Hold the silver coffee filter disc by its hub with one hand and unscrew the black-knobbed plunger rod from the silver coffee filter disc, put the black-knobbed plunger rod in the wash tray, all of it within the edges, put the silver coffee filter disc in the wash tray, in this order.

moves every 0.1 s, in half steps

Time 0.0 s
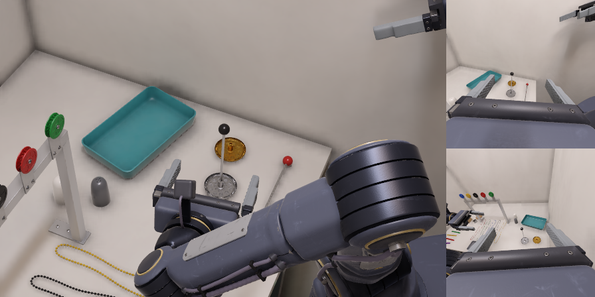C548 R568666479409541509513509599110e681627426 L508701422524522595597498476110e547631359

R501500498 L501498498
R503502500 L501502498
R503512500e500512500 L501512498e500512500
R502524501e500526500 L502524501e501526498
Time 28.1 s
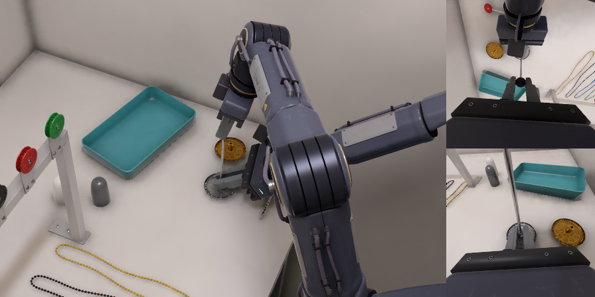C548 R509777479420557517520500598010e620697463 L511738479475597504483499401020e539672400

L502498497502394501500
L502498497502392501500
L502498497502394501500
L504498498502396501500
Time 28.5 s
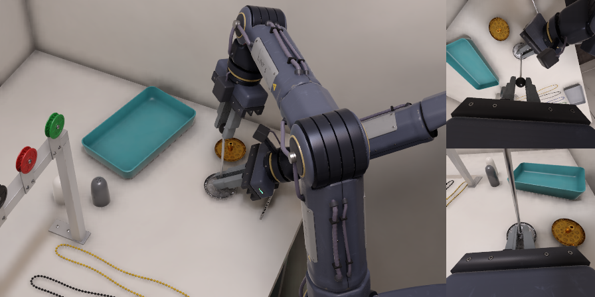C548 R509777479420557517520500598010e620697463 L511738478479597485556500417020e546672412

L504498498502394501500
L504498498502394501500
L504496498502396501500
L503496500502396501500
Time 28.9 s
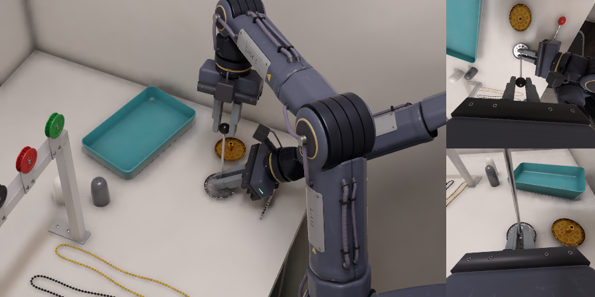C548 R509777479420557517520500598010e620697462 L512738478495597475598499479020e549675423

L503494500499410502500
L503494500499432502500
L502494497500458503500
hold
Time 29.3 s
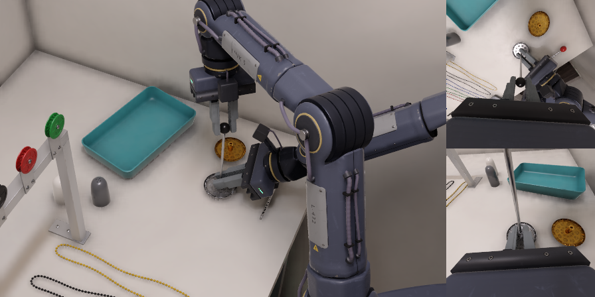C548 R509777479420557517520500598010e620697462 L512738478508597475595499530020e549677426

L501494498
L500496500499500502500
hold
L501498498500500500500
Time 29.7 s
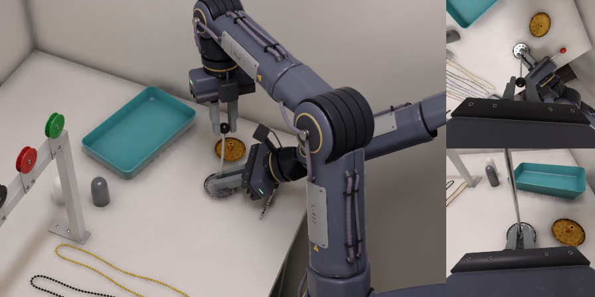C548 R509777479420557516520500598010e620697462 L512738478509597475595500532020e549677427

hold
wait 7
L501498498500500500510
hold
hold
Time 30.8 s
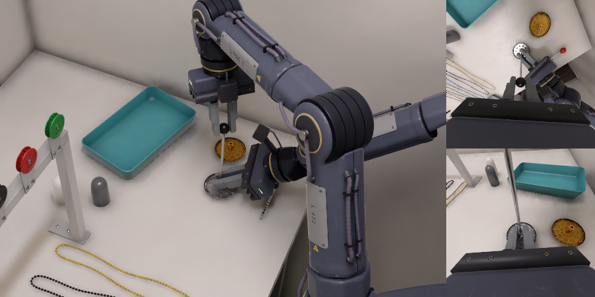C548 R509777479420557517520500598010e620697462 L512738478509597476595499532020e549677427

hold
hold
hold
L504498498500508500500
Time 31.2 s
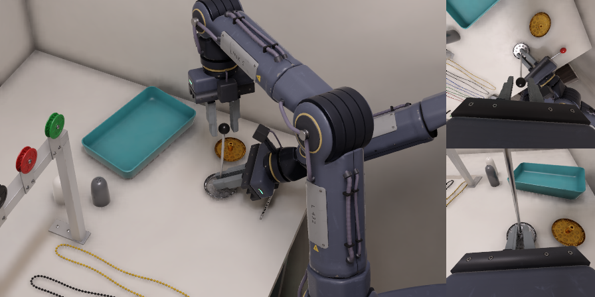C548 R509777479420557517520500598010e620697462 L511738478509597475595499531030e549677427

L504496498500528503500
L501494498500552503500
L501496498500580500500
L501498498500596500500
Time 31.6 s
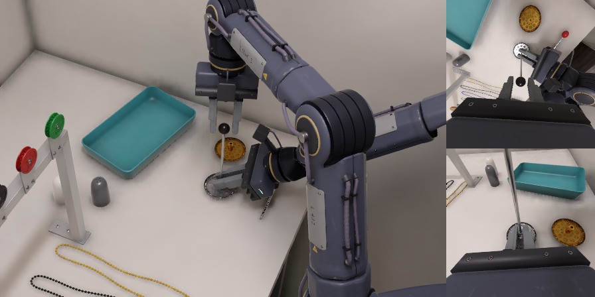C548 R509777479420557517520500598010e620697462 L511738478497597474599500488030e549676424

L501498498500604500500
L500498500500606500500
L500498500500604500500
L502498501500606500500
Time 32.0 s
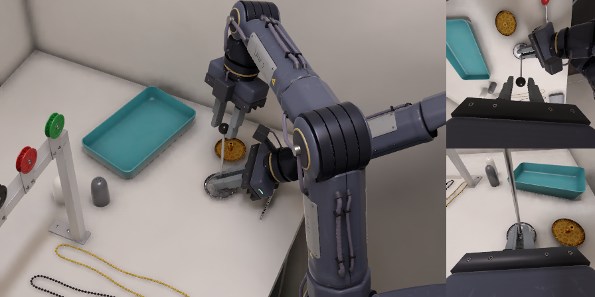C548 R509777479420557517520500598010e620697462 L511738478480597484563500422030e547673415

L500498500500606500500
L502500501500606500500
L503498500500606500500
L503498500500604500500
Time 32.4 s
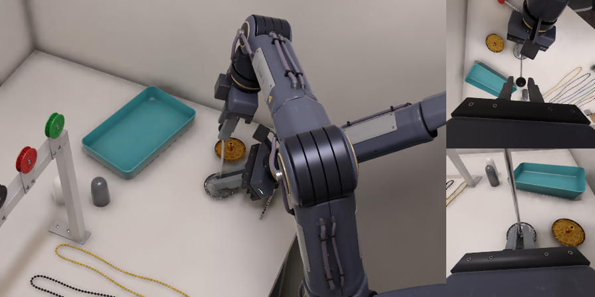C548 R509777479420557517520500598010e620697462 L511738479474597502490500400030e541672402

L503498500500606500500
L503498500500604500500
L504498501500606500500
L503500500500604500500
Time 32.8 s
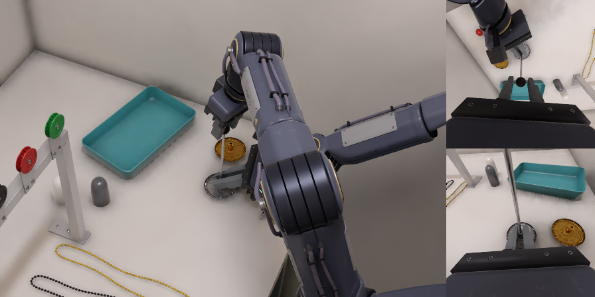C548 R509777479420557517520500598010e620697462 L511738479483597519424500435030e535673392

L503500500500606500500
L503498500500606500500
L506498499500606500500
L506498499500606500500
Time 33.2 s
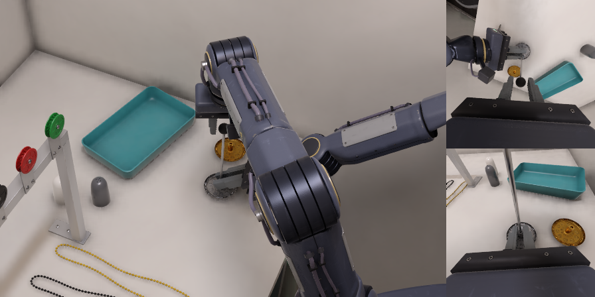C548 R509777479420557517520500598010e620697462 L512738479502597526400500506030e533673389

L504498498500606500500
L504498498502606501500
L504498498502608501500
L504500498500606500500
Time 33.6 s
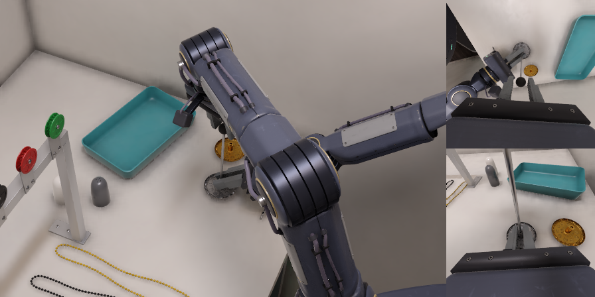C548 R509777479420557517520500598010e620697462 L512738479519597518432500573030e534673396

L502500497500608500500e504506565
L502500497500606500500
L504498498502608501500
L502498497500596500500
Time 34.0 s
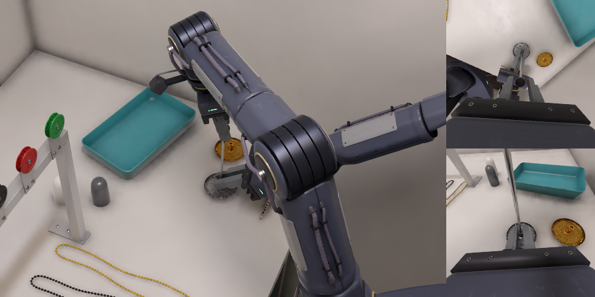C548 R509777479420557517520500598010e620697462 L512738479526597500502500600030e534675409

L502498497500578500500
L502500497500554500500
L502500497500526500500
hold
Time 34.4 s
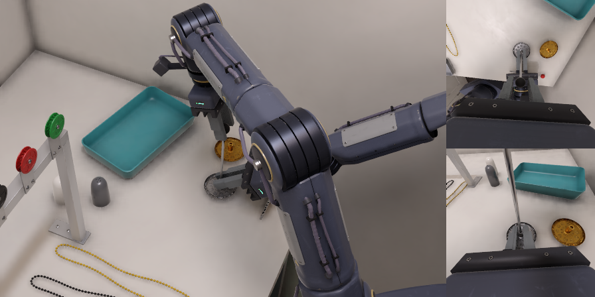C548 R509777479420557517520500598010e620697462 L512738479525597491534500594030e533676414

L501498498
hold
L501498498502500501470
hold
L504498498500500500500
L503498500
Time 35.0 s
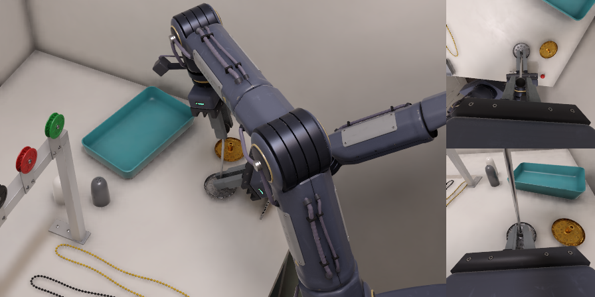C548 R509777479420557517520500598010e620697462 L512738479524597491534500594020e533676414

hold
hold
L503498500500492500500
L503498500500472500500
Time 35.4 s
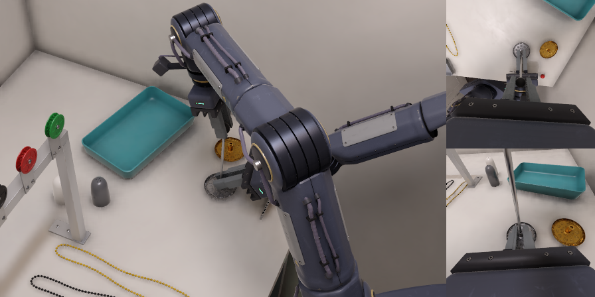C548 R509777479420557517520500598010e620697462 L512738479525597492532500595020e533676414

L503498500500446500500
L503498500502420501500
L503498500500402500500
L503498500500396500500
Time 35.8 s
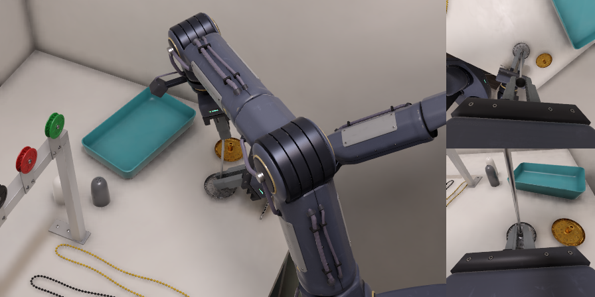C548 R509777479420557517520500598010e620697463 L512738479525597506479500598020e533674406

L502498501500396500500
L500498500498396499500
L500498500498394499500
L501498498498394499500
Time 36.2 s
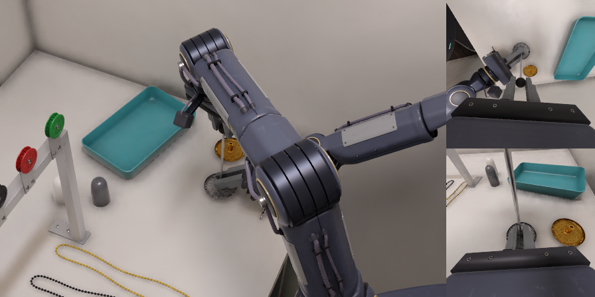C548 R509777479420557517520500598010e620697462 L512738479514597522418499557020e534673395

L501498498500394500500
L501498498501396498500
L501498498501392498500
L501498498500394497500
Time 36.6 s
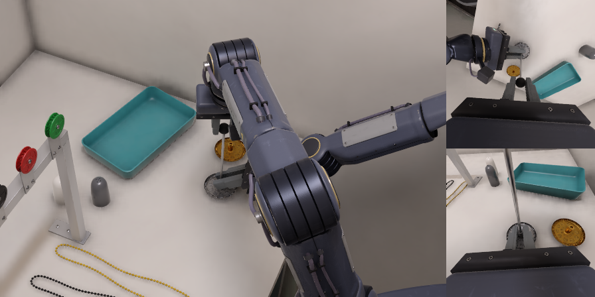C548 R509777479420557517520500598010e620697463 L511738479495596526401499484020e533673389

L501498498500392497500
L501498498501396498500
L502498497501396498500e521494535
L502498497501394498500
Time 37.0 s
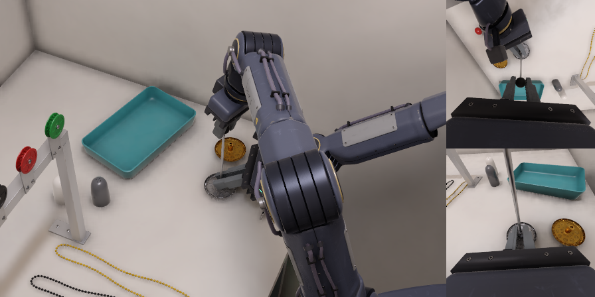C548 R509777479420557517520500598010e620697462 L511738479479597515440499420020e536672393

L502498497503392500500
L502498497503394500500
L502498497502394501500
L502498497500394500500
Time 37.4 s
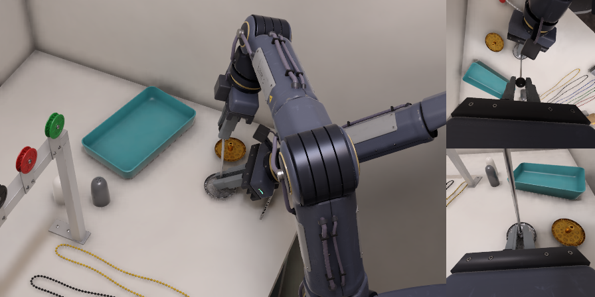C548 R509777479420557517520500598010e620697463 L511738479474597496513500401020e542672405

L502498497502394501500
L502498497502394501500
L504498498502394501500
L504498498502396501500
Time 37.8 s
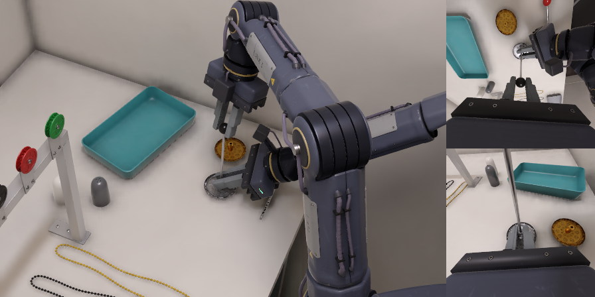C548 R509777479420557517520500598010e620697462 L511738478485597479579499439020e547674417

L504496498502396501500
L504496498500394503500
L503494500499406502500
L503494500499422502500
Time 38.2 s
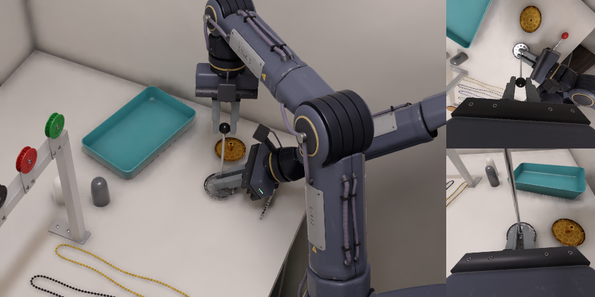C548 R509777479420557517520500598010e620697462 L512738478503597474600499508020e549676425

L503494500500446503500
L502494497500474503500
hold
hold
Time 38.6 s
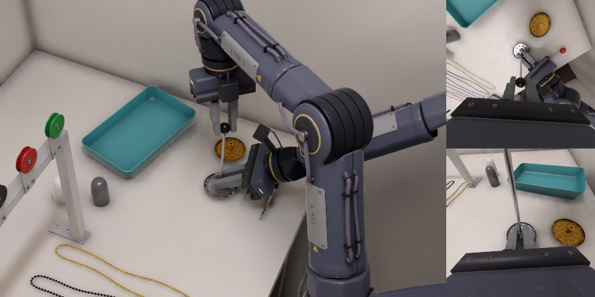C548 R509777479420557517520500598010e620697463 L512738478509597476595500532020e549677426

hold
L503498500500500500500
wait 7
L501498498500500500510
hold
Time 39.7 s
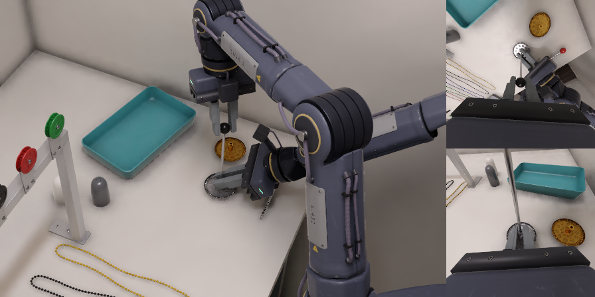C548 R509777479420557517521500598010e620697462 L512738478509597476595499532020e548677426

hold
hold
hold
hold
L504498498500502500500
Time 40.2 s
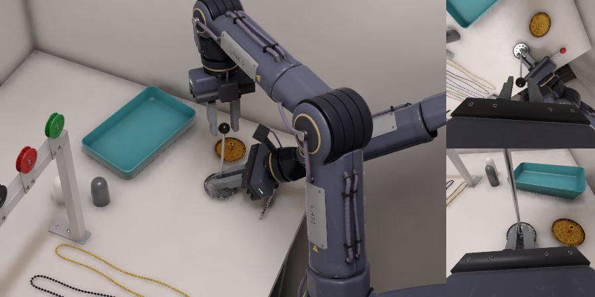C548 R509777479420557517520500598010e620697462 L512738478509597476595500532030e548677426

L501496498500520500500
L501494498502542501500
L501496498502570501500
L501498498500592500500
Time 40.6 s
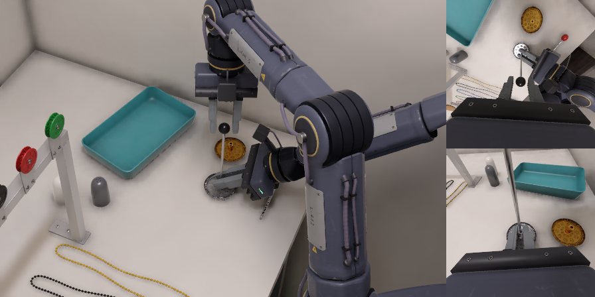C548 R509777479420557517520500598010e620697462 L512738478499597475600500495030e548676424

L501498498499602502500
L501498498499606502500
L500498500500606500500
L500498500500606500500
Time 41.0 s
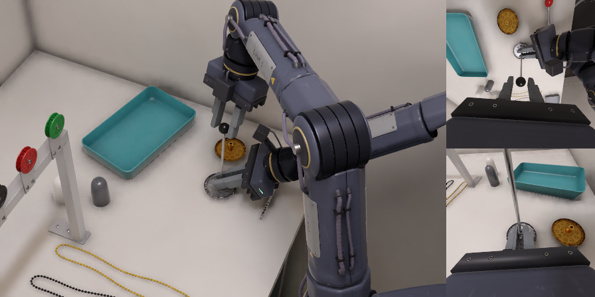C548 R509777479420557517520500598010e620697462 L511738478481597482568500427030e547673416

L500498500500606500500
L503498500500606500500
L502498501500602500500
L503498500500604500500
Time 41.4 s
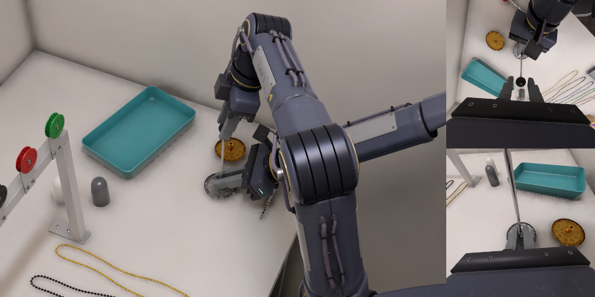C548 R509777479420557517520500598010e620697462 L511738479474597500498500400030e541672403

L503498500500604500500
L503498500500606500500
L502498501500606500500
L503500500500606500500
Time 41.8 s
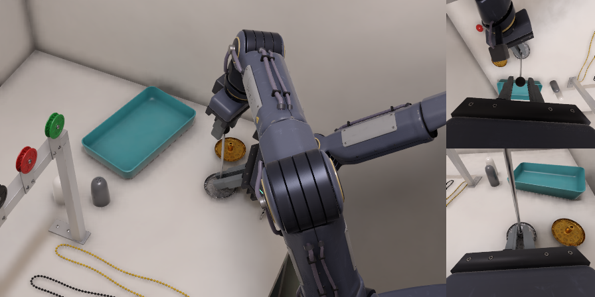C548 R509777479420557517520500598010e620697462 L511738479482597518429500429030e535673392

L504500501500606500500
L506498499500604500500
L506498499500606500500
L504498498500608500500
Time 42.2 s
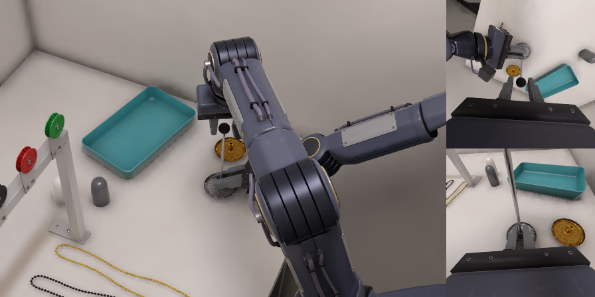C548 R509777479420557517521500598010e620697462 L512738479500597526400500497030e533673389

L503498500500606500500
L504498498500606500500
L504500498502608501500
L504500498502608501500
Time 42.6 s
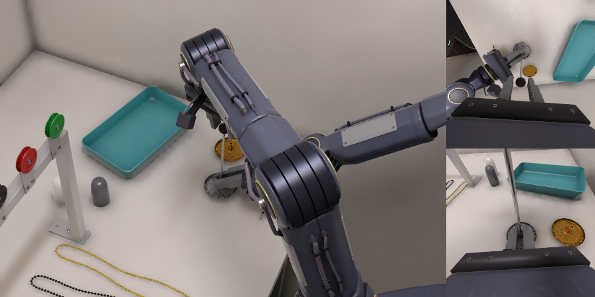C548 R509777479420557517521500598010e620697462 L512738479518597519427500568030e534673396

L504498498500604500500
L502498497499604502500e502508561
L502500497502604501500
L502500497500606500500
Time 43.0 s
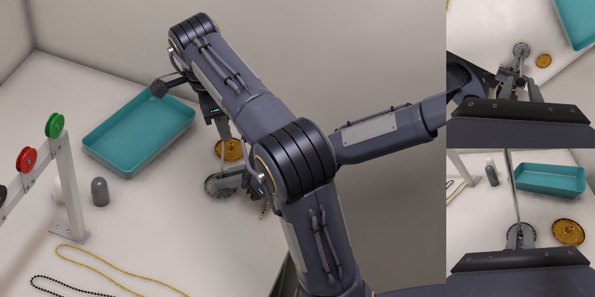C548 R509777479420557517521500598010e620697462 L512738479526597502494500600030e534675407

L502500497500588500500
L502498497500564500500
L502498497500534500500
L501498498500514500500
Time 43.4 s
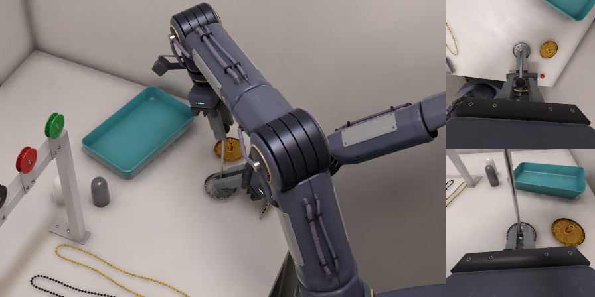C548 R509777479420557517521500598010e620697462 L512738479525596491533500594030e533677414

hold
hold
L504498498502498501470
hold
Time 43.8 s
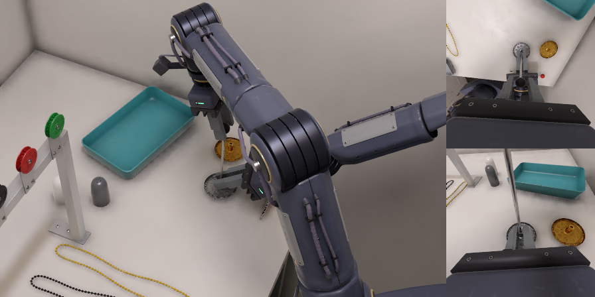C548 R509777479420557517520500598010e620697462 L512738479524597492533500594029e533677414

hold
hold
L501498498500498500500
L501498498500482500500
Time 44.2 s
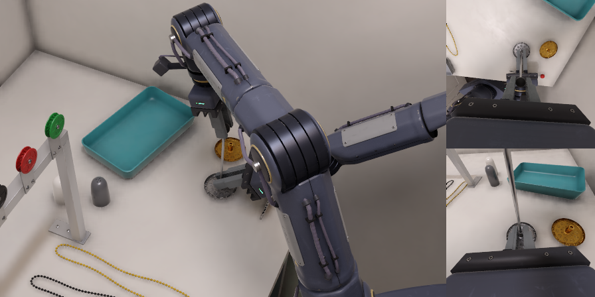C548 R509777479420557517520500598010e620697462 L512738479525597492531500595020e533676413

L503498500500458500500
L503498500500430500500
L502498501500408500500
L502498501500396500500
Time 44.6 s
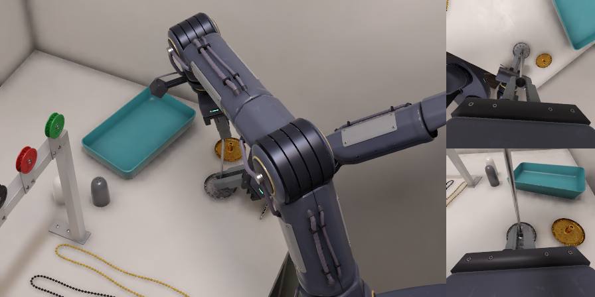C548 R509777479420557517520500598010e620697462 L512738479525597506478500597020e533675407

L502498501500396500500
L500498500500394500500
L500498500498396499500
L501498498498394499500
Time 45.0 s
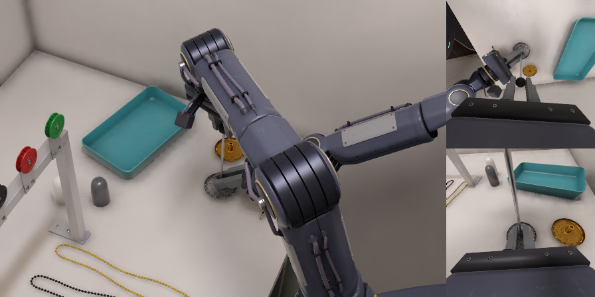C548 R509777479420557517520500598010e620697462 L512738479514597522417499556020e534673396

L501498498498392499500
L501498498498392499500
L501498498500394497500
L501498498501394498500
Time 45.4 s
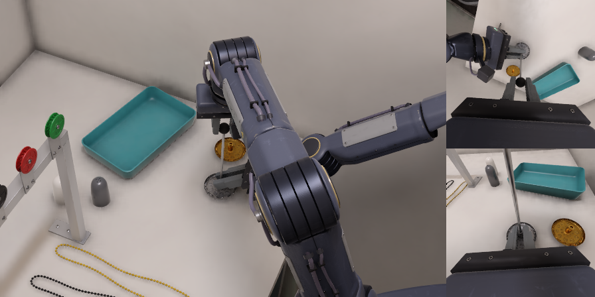C548 R509777479420557517520500598010e620697462 L511738479494597525402499481020e533673389

L502498497501394498500
L501498498501396498500
L502498497501396498500
L502498497501394498500e525492541
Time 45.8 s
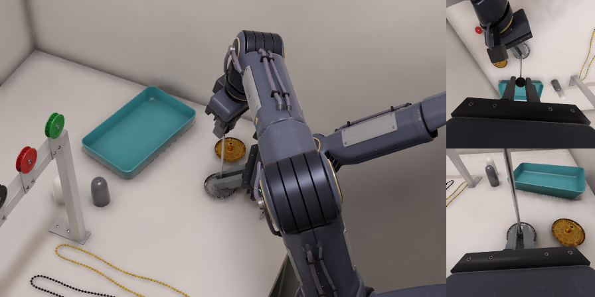C548 R509777479420557517520500598010e620697463 L511738479478597515441499419020e534673392

L502498497501392498500
L502498497501392498500
L502498497502392501500
L502498497502394501500
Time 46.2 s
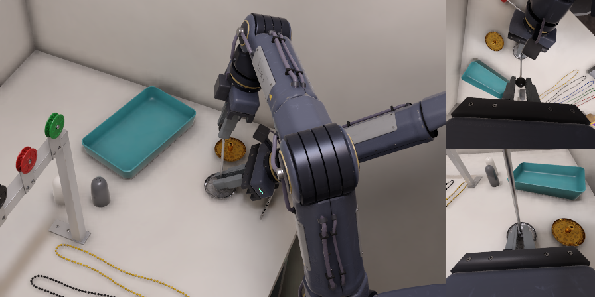C548 R509777479420557517520500598010e620697463 L511738479474597496515499401020e541672403

L502498497502396501500
L502500497502394501500
L504498498502394501500
L504498498502394501500
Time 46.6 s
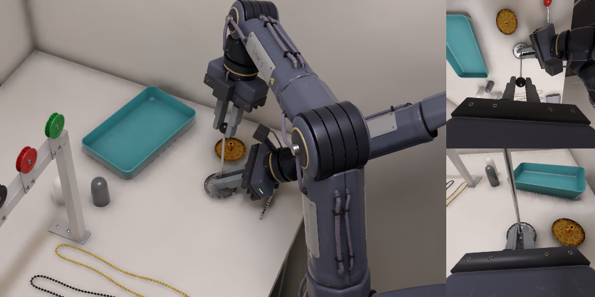C548 R509777479420557517521500598010e620697462 L511738478485597479580499440020e546673416

L504498498502396501500
L504496498502394501500
L503496500500396503500
L503496500499414502500
